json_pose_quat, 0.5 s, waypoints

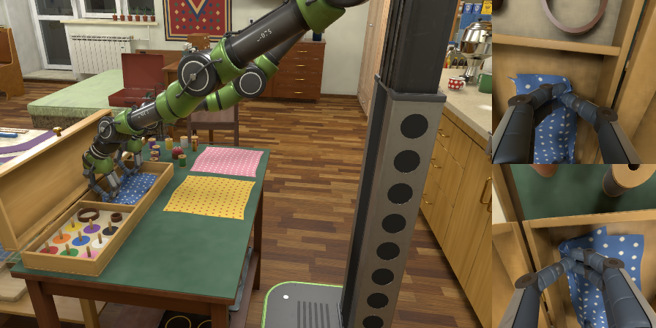R 736 -102 790, 13 0 -99, -99 1 -13, 0, tips 0 -7 141, 12 3 144, -12 2 144. L 741 75 791, 0 0 -100, 100 -1 0, 0, tips 0 -9 139, 12 -19 145, -12 -19 145. Base. Camera 178 1016 1371, 11 -90 -42, -99 -13 1
{"right": {"position": [0.736, -0.102, 0.790], "rotation": [0.047, -0.703, 0.708, -0.045], "gripper": 0.000, "thumb": [0.000, -0.007, 0.141], "index": [0.012, 0.003, 0.144], "middle": [-0.012, 0.002, 0.144]}, "left": {"position": [0.741, 0.075, 0.791], "rotation": [0.002, -0.711, -0.703, 0.001], "gripper": 0.000, "thumb": [0.000, -0.009, 0.139], "index": [0.012, -0.019, 0.145], "middle": [-0.012, -0.019, 0.145]}, "base": [0.000, 0.000, 0.000]}

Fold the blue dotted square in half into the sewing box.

{"right": {"position": [0.746, -0.104, 0.788], "rotation": [0.093, -0.699, 0.704, -0.091], "thumb": [0.000, 0.013, 0.129], "index": [0.012, -0.015, 0.134], "middle": [-0.012, -0.015, 0.134]}, "left": {"position": [0.741, 0.075, 0.790], "thumb": [0.000, -0.027, 0.127], "index": [0.012, 0.000, 0.138], "middle": [-0.012, 0.000, 0.137]}}
